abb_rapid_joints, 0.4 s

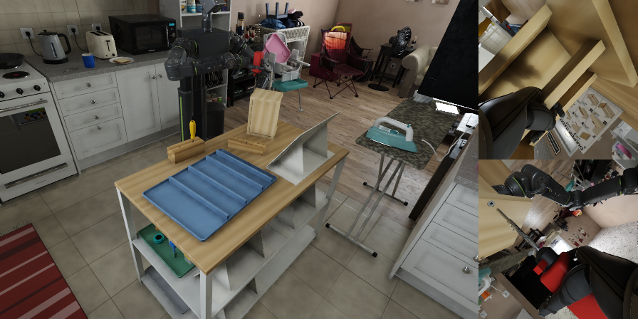R joints 77 49 -72 113 100 -18 -108, 557 -19 1203, 87 49 -7, -49 86 -12, 29, tips 11 0 106, 23 46 100, 4 38 100, -12 39 99, -25 49 90. L joints 51 32 -88 92 -43 -46 12, 622 69 934, 95 30 -1, -30 95 13, 0, tips 17 -64 75, 20 -49 101, 5 -30 74, -9 -21 60, -24 -89 85. Torso joints 771. Base. Camera 1511 -1262 1646, -54 62 -57, 72 69 7
T_ROB_R: MoveAbsJ [77.2,49.3,-72.3,112.8,100.0,-18.3,-108.0], vmax, fine, tool0;
T_ROB_R: g_MoveTo 29.5;
T_ROB_R: Set_thumb [10.9,-0.4,105.8];
T_ROB_R: Set_index [23.1,45.7,99.7];
T_ROB_R: Set_middle [3.9,37.8,99.5];
T_ROB_R: Set_ring [-12.0,39.4,98.6];
T_ROB_R: Set_little [-24.5,48.9,89.8];
T_ROB_L: MoveAbsJ [51.1,31.6,-87.6,92.5,-43.2,-46.4,11.6], vmax, fine, tool0;
T_ROB_L: g_MoveTo 0.0;
T_ROB_L: Set_thumb [16.6,-64.2,75.1];
T_ROB_L: Set_index [19.8,-49.5,100.8];
T_ROB_L: Set_middle [5.0,-29.7,73.6];
T_ROB_L: Set_ring [-9.5,-20.9,59.9];
T_ROB_L: Set_little [-23.9,-89.1,84.9];
Set_torso [770.6];
Set_base [0.0,0.0,0.0];

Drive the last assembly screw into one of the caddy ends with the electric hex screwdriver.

T_ROB_R: MoveAbsJ [79.9,49.9,-70.9,110.9,99.6,-20.4,-105.4], vmax, fine, tool0;
T_ROB_R: g_MoveTo 14.1;
T_ROB_R: Set_thumb [9.7,22.8,107.8];
T_ROB_R: Set_index [16.3,31.6,92.8];
T_ROB_R: Set_middle [4.6,31.4,94.8];
T_ROB_R: Set_ring [-8.5,31.6,93.2];
T_ROB_R: Set_little [-20.3,41.5,86.5];
T_ROB_L: MoveAbsJ [50.6,31.1,-87.2,91.6,-44.8,-46.8,12.9], vmax, fine, tool0;
T_ROB_L: Set_thumb [23.7,-76.1,51.1];
T_ROB_L: Set_index [16.8,-35.5,95.6];
T_ROB_L: Set_middle [4.7,-25.1,63.7];
T_ROB_L: Set_ring [-9.8,-17.6,52.8];
T_ROB_L: Set_little [-23.9,-88.9,85.0];
Set_base [0.0,0.2,0.0];
